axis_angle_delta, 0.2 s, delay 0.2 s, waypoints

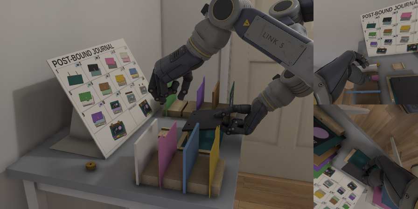R 536 -3 71, 100 3 -9, -9 -3 -100, 1, tips 16 37 124, 24 54 125, 6 54 125, -10 43 56, -22 42 51. L 629 165 190, 9 -33 -94, -95 -30 1, 26, tips 15 -26 124, 23 -67 126, 6 -67 125, -10 -40 66, -21 -39 60. Base. Camera 445 814 414, 30 -89 -34, -95 -31 -3

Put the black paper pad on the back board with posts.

right position: 0.3 -0.1 -0.6; rotation: 0.44 0.58 0.68 0.1; gripper: 0.1; thumb: 0.1 1.3 -0.5; index: -0.2 -0.6 -0.3; middle: 0.0 -0.7 -0.3; ring: 0.0 -0.1 0.0; little: 0.1 0.0 0.0
left position: 0.0 -0.1 0.0; thumb: 0.0 0.0 0.0; index: 0.0 0.0 0.0; middle: 0.0 0.0 0.0; ring: 0.0 0.0 0.0; little: 0.0 0.0 -0.1
base: 0.0 0.0 0.0
